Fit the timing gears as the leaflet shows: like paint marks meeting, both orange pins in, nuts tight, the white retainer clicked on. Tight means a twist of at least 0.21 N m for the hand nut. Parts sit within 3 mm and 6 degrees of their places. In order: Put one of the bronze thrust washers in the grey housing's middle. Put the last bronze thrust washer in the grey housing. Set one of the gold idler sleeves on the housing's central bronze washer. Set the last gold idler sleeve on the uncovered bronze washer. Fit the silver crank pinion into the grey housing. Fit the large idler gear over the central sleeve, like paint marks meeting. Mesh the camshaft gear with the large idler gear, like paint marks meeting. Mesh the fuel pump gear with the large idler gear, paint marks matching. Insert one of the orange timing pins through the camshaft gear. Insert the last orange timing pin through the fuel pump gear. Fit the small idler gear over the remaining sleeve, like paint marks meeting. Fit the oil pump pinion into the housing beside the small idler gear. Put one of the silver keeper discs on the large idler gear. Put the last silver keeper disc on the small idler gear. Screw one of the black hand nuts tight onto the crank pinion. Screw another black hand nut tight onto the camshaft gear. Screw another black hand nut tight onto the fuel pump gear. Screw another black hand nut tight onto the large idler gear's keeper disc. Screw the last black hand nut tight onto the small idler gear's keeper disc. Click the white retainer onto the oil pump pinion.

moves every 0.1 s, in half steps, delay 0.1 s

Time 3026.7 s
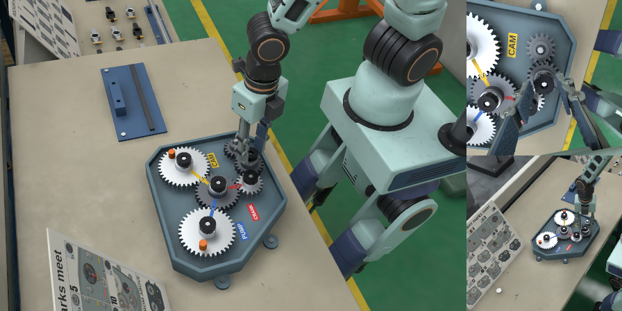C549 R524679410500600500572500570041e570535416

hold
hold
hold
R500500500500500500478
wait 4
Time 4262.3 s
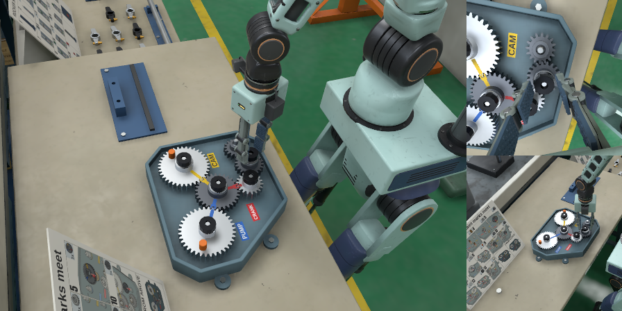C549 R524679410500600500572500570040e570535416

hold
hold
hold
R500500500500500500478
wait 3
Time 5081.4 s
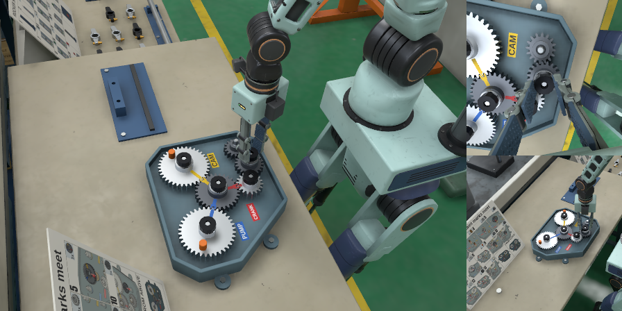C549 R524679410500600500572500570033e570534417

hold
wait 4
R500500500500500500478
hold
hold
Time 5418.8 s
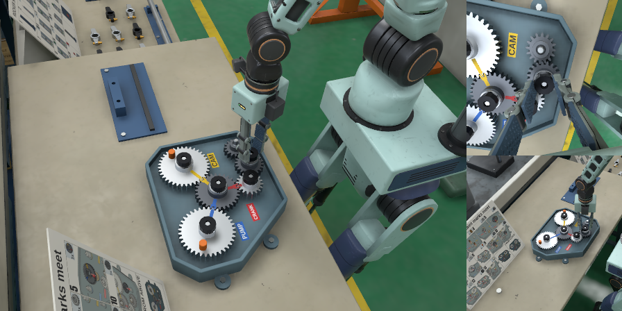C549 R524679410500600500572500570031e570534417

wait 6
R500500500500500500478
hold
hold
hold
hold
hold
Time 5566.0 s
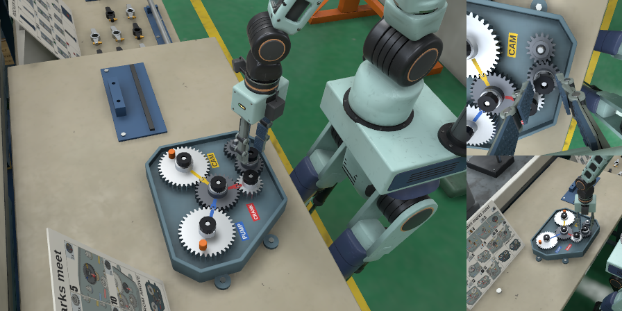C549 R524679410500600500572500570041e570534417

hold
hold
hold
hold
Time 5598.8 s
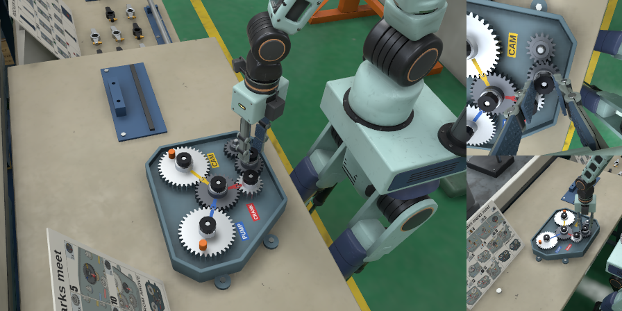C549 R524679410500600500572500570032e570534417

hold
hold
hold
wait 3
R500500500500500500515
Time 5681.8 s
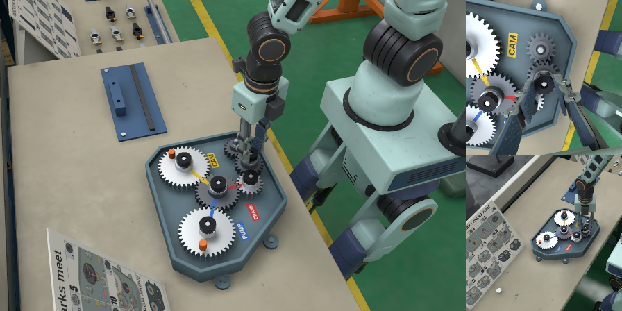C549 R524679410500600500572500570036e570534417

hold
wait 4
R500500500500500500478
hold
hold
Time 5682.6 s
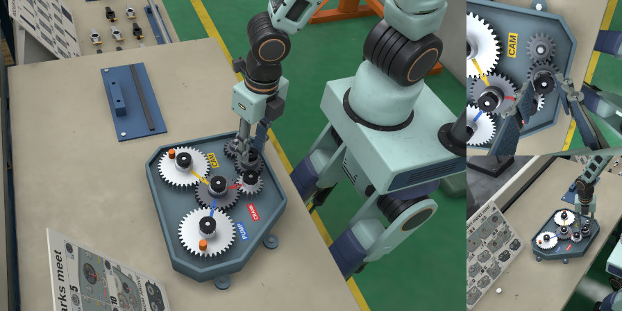C549 R524679410500600500572500570034e570534417

hold
hold
hold
hold
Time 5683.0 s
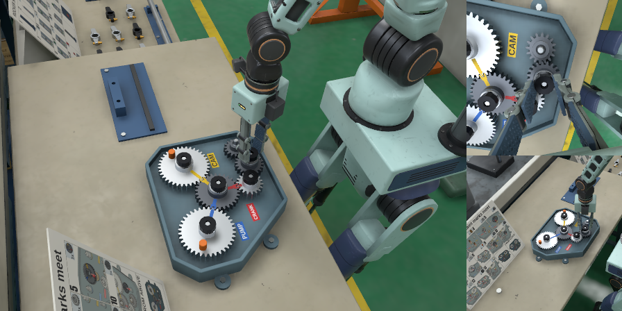C549 R524679410500600500572500570031e570534417

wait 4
R500500500500500500514
R500500500500500500509
hold
hold
hold
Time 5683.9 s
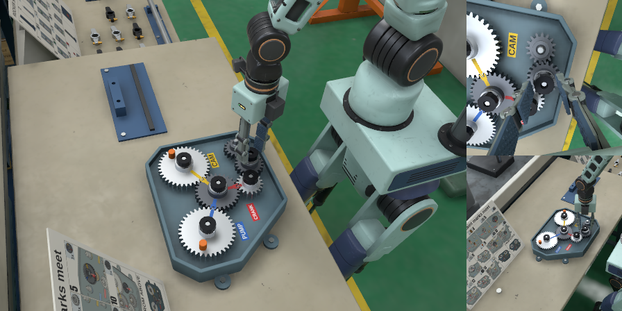C549 R524679410500600500572500570040e570534417

hold
hold
hold
R500500500500500500478
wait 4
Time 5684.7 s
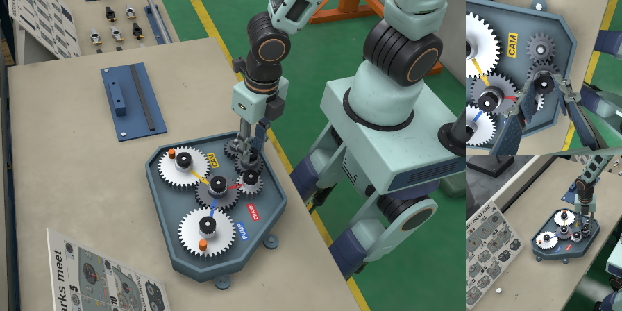C549 R524679410500600500572500570032e570534417

hold
hold
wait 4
R500500500500500500515
R500500500500500500509
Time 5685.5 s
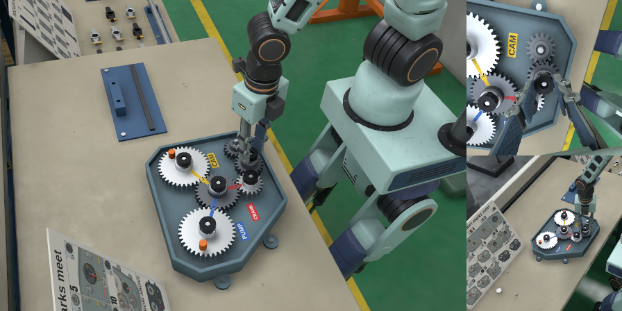C549 R524679410500600500572500570031e570534417

hold
hold
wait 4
R500500500500500500478
hold
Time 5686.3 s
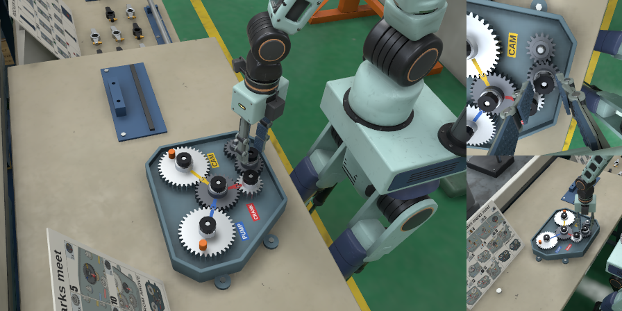C549 R524679410500600500572500570041e570534417

hold
hold
hold
hold
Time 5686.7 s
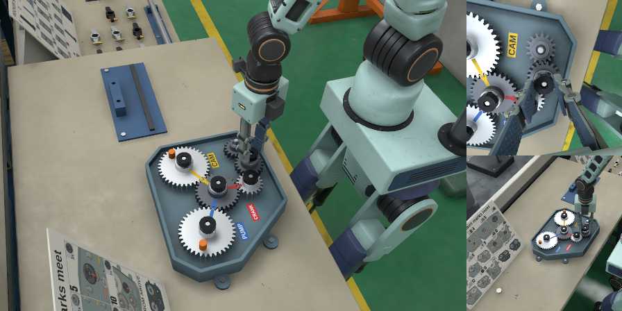C549 R524679410500600500572500570032e570534417

hold
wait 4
R500500500500500500515
R500500500500500500509
hold
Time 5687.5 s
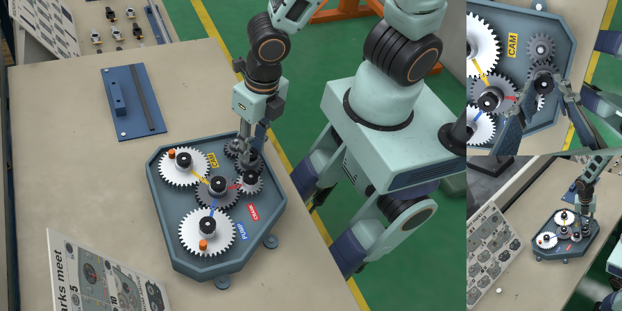C549 R524679410500600500572500570032e570534417

hold
hold
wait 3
R500500500500500500478
hold
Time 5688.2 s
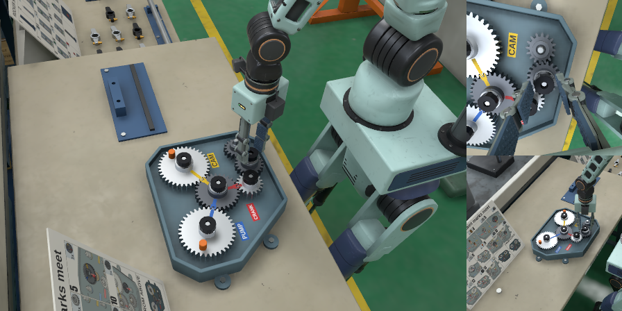C549 R524679410500600500572500570040e570534417

hold
hold
hold
hold
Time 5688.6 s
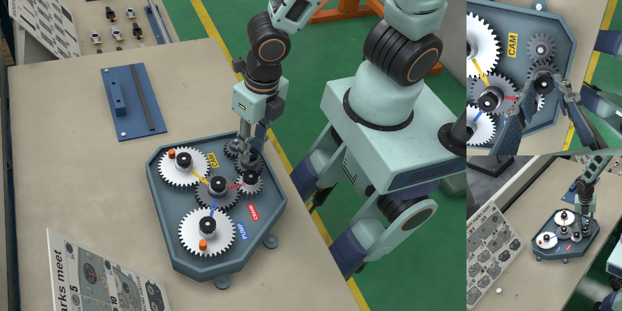C549 R524679410500600500572500570032e570534417

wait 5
R500500500500500500515
R500500500500500500509
hold
hold
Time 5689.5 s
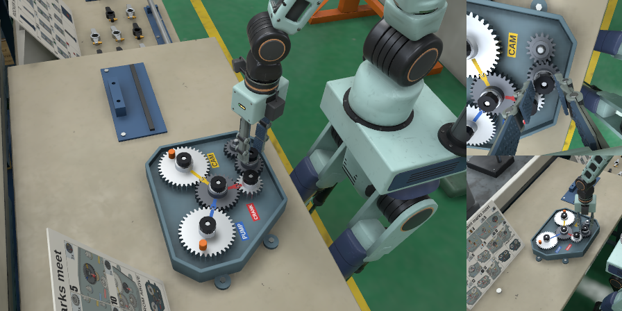C549 R524679410500600500572500570041e570534417

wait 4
R500500500500500500478
hold
hold
hold
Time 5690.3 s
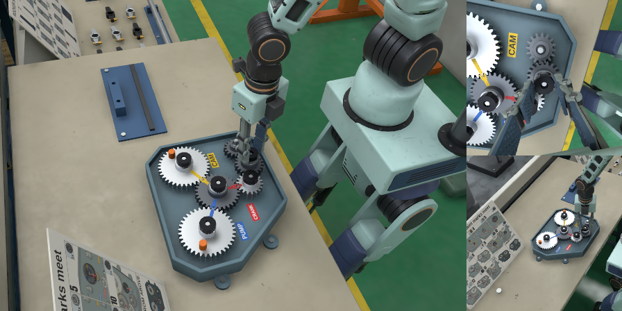C549 R524679410500600500572500570032e570534417

hold
hold
hold
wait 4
R500500500500500500515
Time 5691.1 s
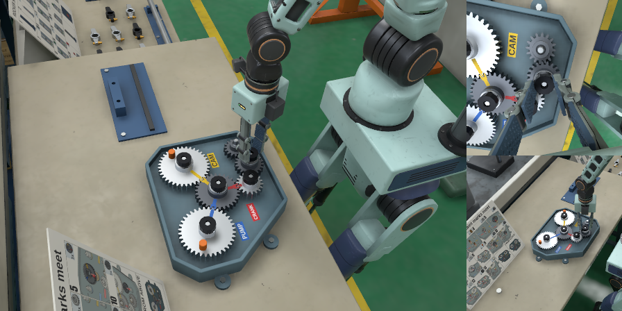C549 R524679410500600500572500570031e570534417

R500500500500500500509
hold
hold
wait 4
R500500500500500500478
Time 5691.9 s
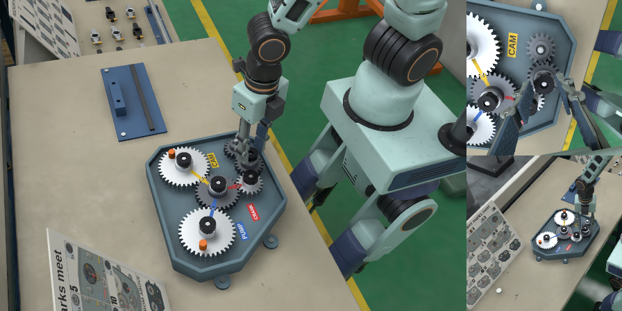C549 R524679410500600500572500570041e570534417

hold
hold
hold
hold
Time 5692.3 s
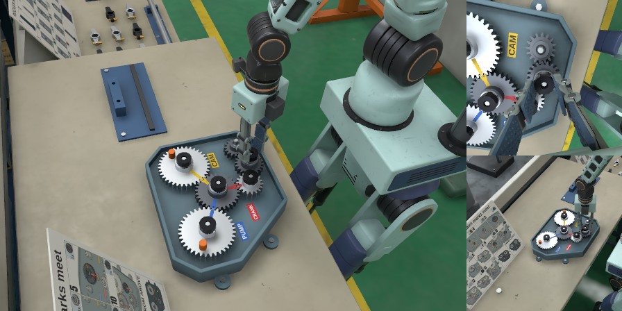C549 R524679410500600500572500570032e570534417

hold
hold
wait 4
R500500500500500500514
R500500500500500500509
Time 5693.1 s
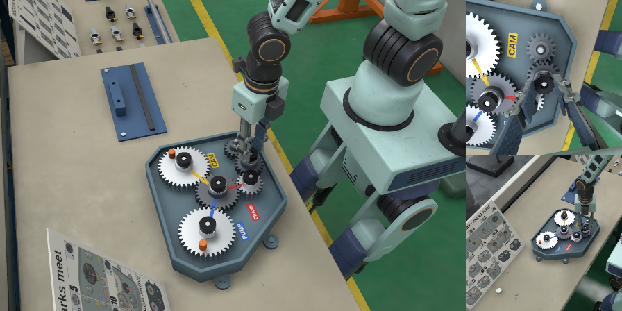C549 R524679410500600500572500570031e570534417

hold
hold
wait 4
R500500500500500500478
hold
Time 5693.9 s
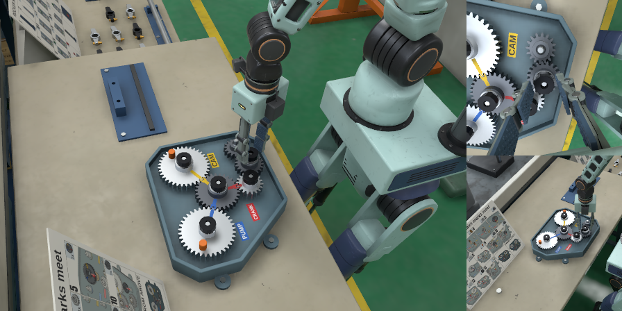C549 R524679410500600500572500570041e570534417

hold
hold
hold
hold
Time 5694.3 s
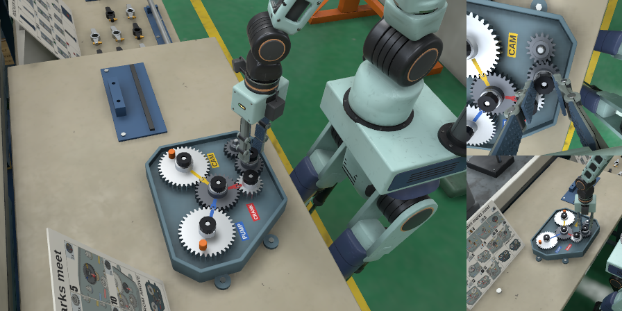C549 R524679410500600500572500570032e570534417

hold
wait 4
R500500500500500500514
R500500500500500500509
hold
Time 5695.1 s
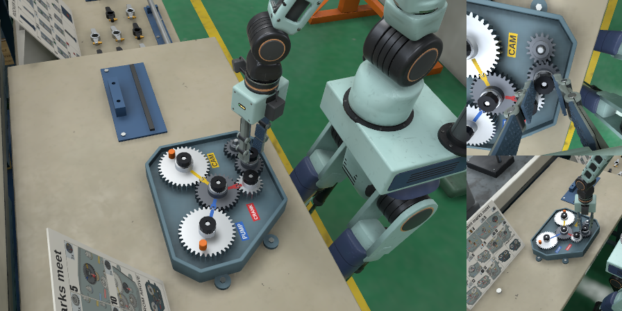C549 R524679410500600500572500570036e570534417

hold
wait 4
R500500500500500500478
hold
hold
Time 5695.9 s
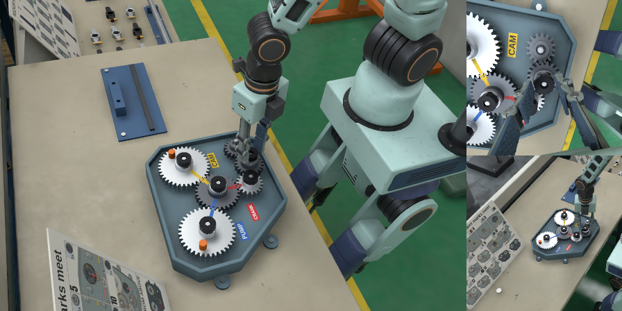C549 R524679410500600500572500570033e570534417

hold
hold
hold
hold
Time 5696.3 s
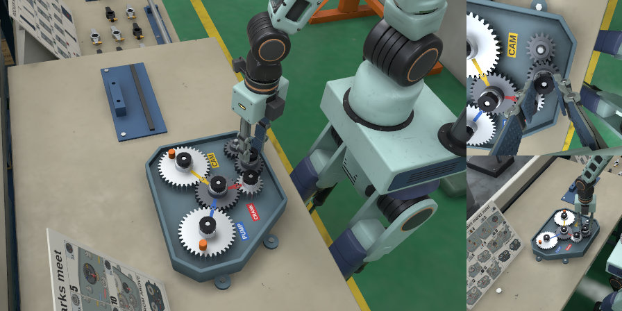C549 R524679410500600500572500570031e570534417

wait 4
R500500500500500500514
R500500500500500500509
hold
hold
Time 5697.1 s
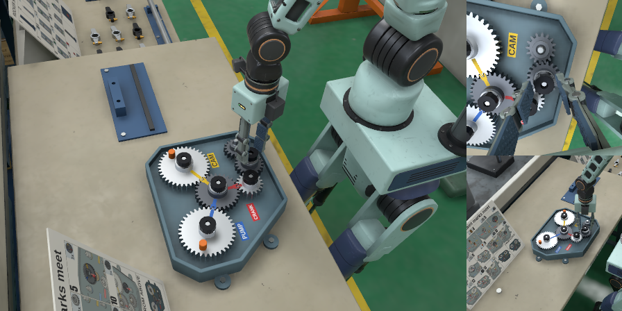C549 R524679410500600500572500570040e570534417

hold
hold
hold
hold
R500500500500500500478
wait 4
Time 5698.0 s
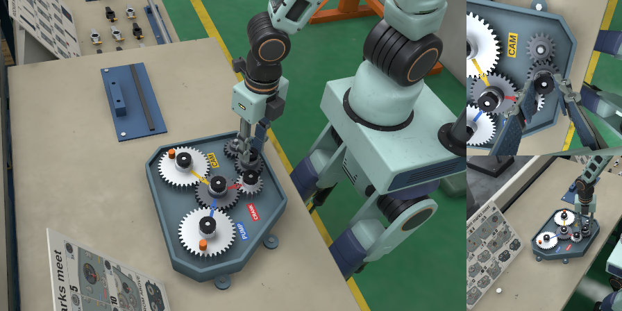C549 R524679410500600500572500570032e570534417

hold
hold
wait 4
R500500500500500500514
R500500500500500500509
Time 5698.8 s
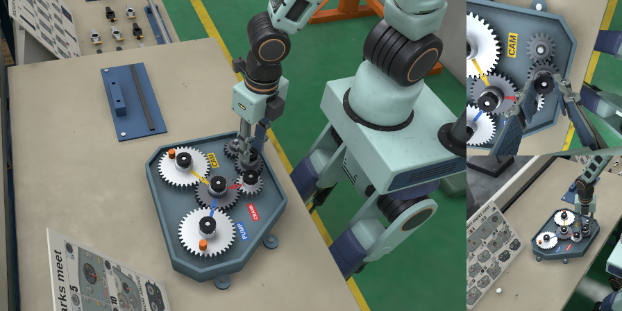C549 R524679410500600500572500570031e570534417

hold
hold
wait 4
R500500500500500500478
hold
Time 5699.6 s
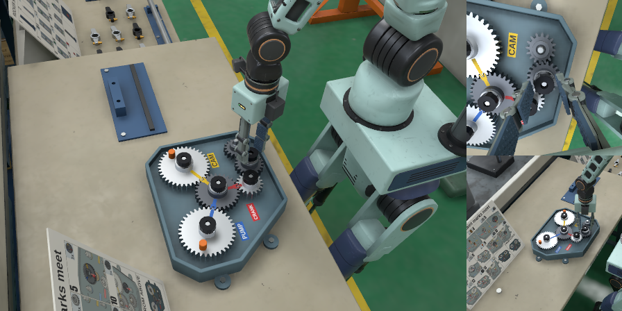C549 R524679410500600500572500570041e570534417

hold
hold
hold
hold
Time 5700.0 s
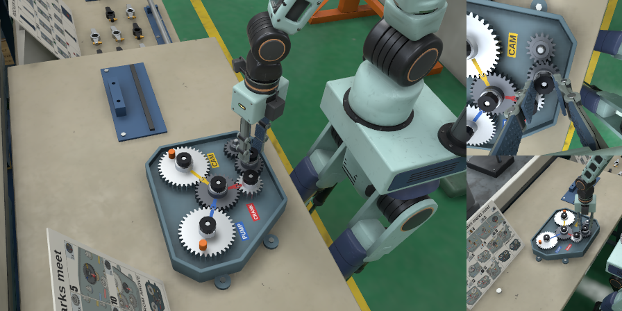C549 R524679410500600500572500570032e570534417

hold
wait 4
R500500500500500500515
R500500500500500500509
hold
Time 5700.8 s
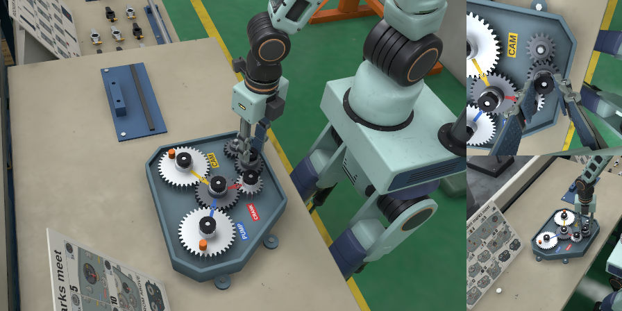C549 R524679410500600500572500570036e570534417

hold
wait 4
R500500500500500500478
hold
hold
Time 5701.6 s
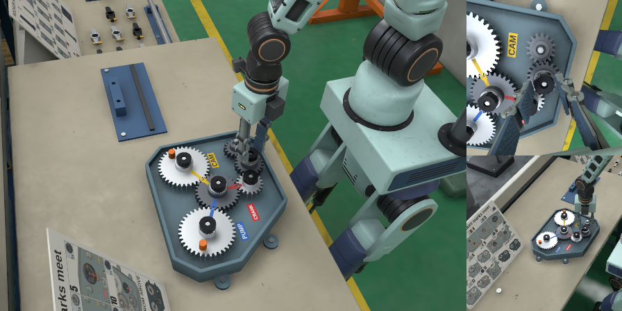C549 R524679410500600500572500570034e570534417

hold
hold
hold
hold
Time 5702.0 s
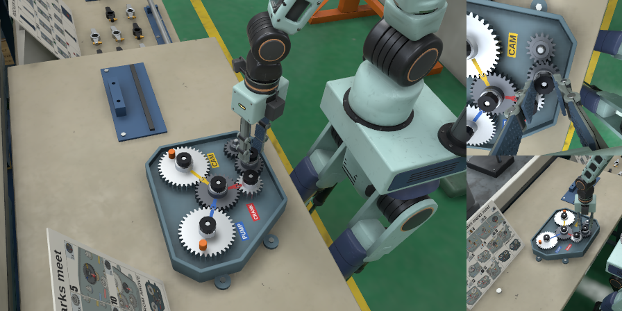C549 R524679410500600500572500570031e570534417

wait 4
R500500500500500500514
R500500500500500500509
hold
hold
hold
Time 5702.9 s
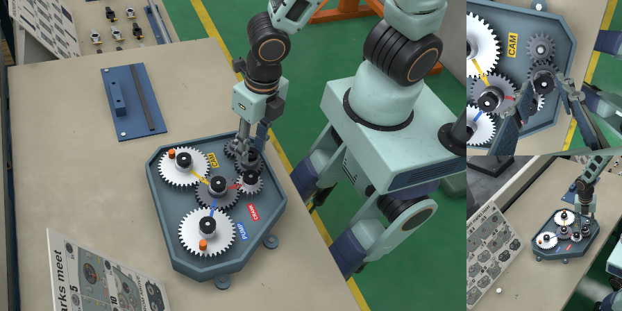C549 R524679410500600500572500570041e570534417

hold
hold
hold
R500500500500500500478
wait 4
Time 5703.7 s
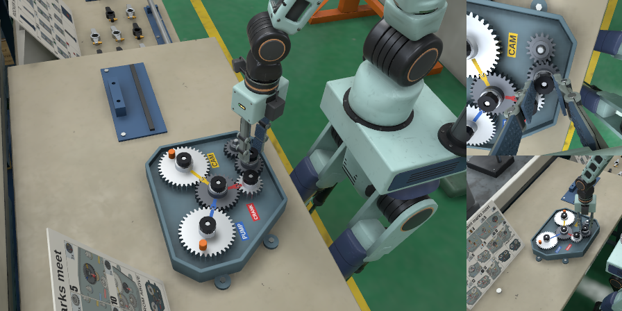C549 R524679410500600500572500570032e570534417

hold
hold
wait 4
R500500500500500500515
R500500500500500500509
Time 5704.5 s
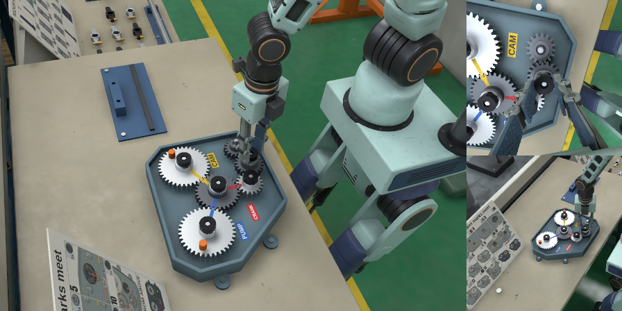C549 R524679410500600500572500570031e570534417

hold
hold
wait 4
R500500500500500500478
hold
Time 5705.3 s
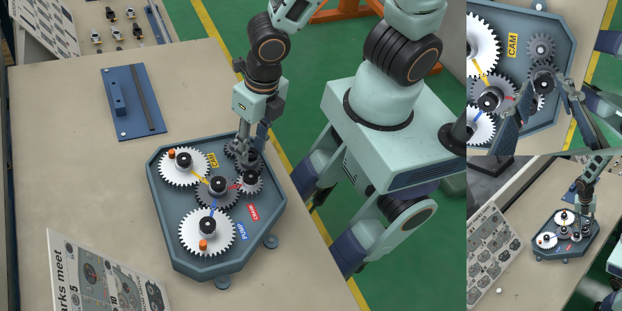C549 R524679410500600500572500570041e570534417

hold
hold
hold
hold
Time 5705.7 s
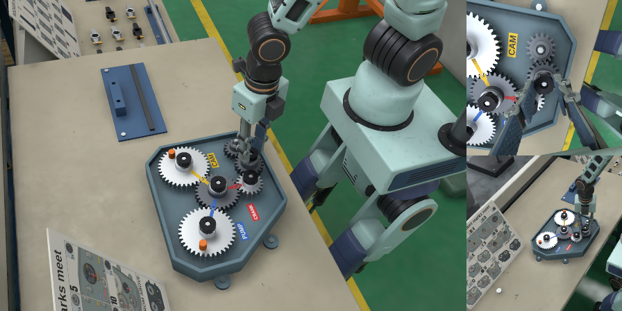C549 R524679410500600500572500570032e570534417

hold
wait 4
R500500500500500500515
R500500500500500500509
hold
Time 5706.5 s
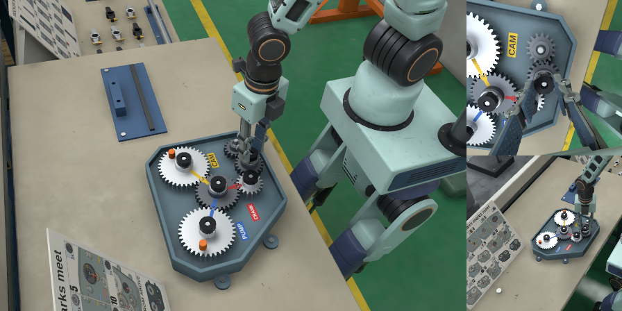C549 R524679410500600500572500570033e570534417

hold
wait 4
R500500500500500500478
hold
hold
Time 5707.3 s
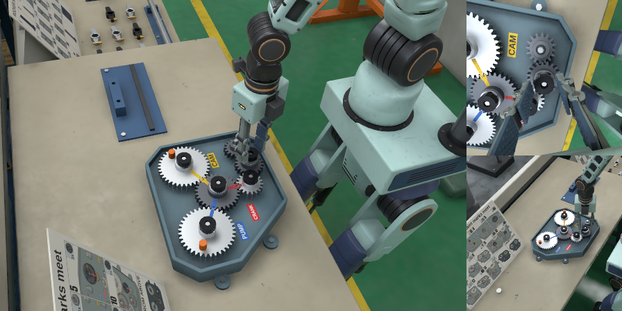C549 R524679410500600500572500570039e570534417

hold
hold
hold
hold
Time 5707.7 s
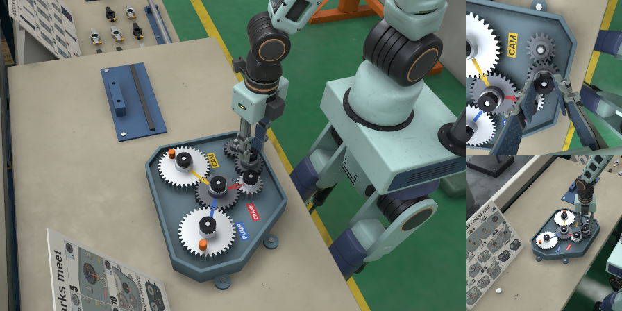C549 R524679410500600500572500570031e570534417

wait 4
R500500500500500500514
R500500500500500500509
hold
hold
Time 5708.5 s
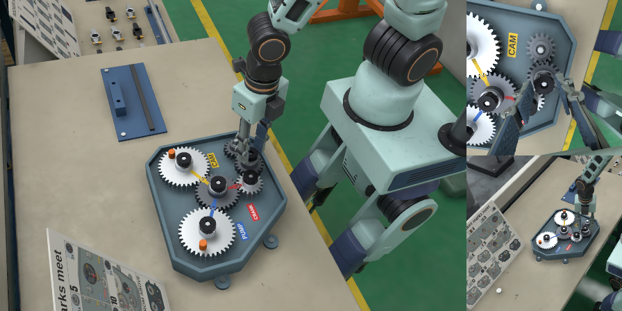C549 R524679410500600500572500570041e570534417

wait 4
R500500500500500500478
hold
hold
hold
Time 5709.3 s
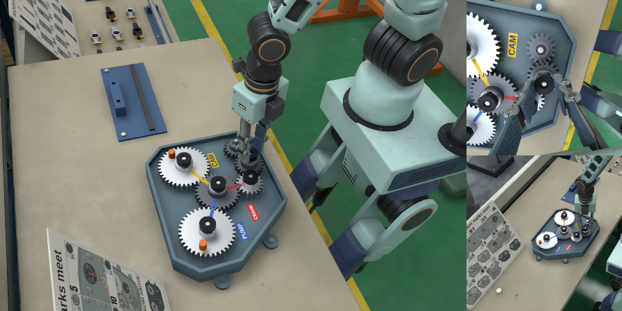C549 R524679410500600500572500570032e570534417

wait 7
R500500500500500500514
R500500500500500500509
hold
hold
hold
